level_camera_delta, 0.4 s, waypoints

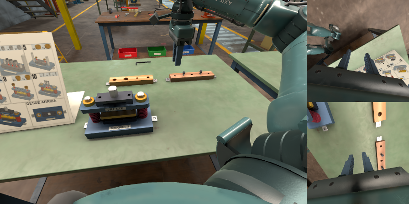R 87 218 464, 0 100 -1, -13 1 99, 25. L -496 142 31, 0 100 0, -79 0 61, 40. Base. Head -32 43. Camera 381, 0 68 73, 100 0 0

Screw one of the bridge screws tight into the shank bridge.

R613539594500501500500 L500500500 B500500500
